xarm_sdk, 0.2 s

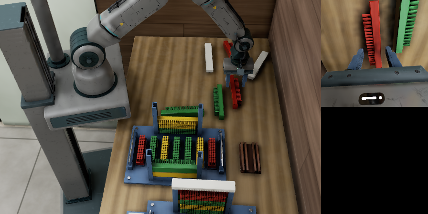R 607 -17 848, 0 0 -100, -98 20 0, 52. Base. Camera 166 -1020 1928, 8 65 -75, 98 -18 -4
arm.set_servo_cartesian([607.2, -17.4, 847.7, 179.8, 0.1, -101.6])
arm.set_gripper_position(402)
base.move(0.0, 0.0, 0.0)

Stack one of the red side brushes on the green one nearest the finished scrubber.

arm.set_servo_cartesian([607.9, -18.0, 825.2, 179.9, 0.2, -101.6])
base.move(0.1, 0.0, 0.0)
